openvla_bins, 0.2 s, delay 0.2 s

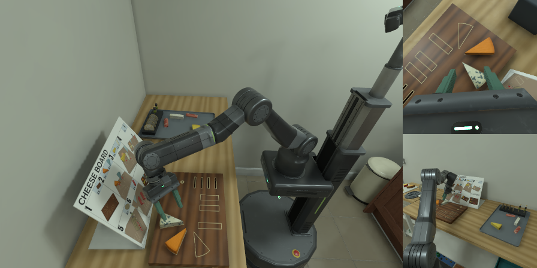R -104 265 752, 32 91 27, -74 42 -53, 59. Base. Camera 782, 2 -77 -63

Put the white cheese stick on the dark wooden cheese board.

129 100 159 126 159 153 106 128 128 128
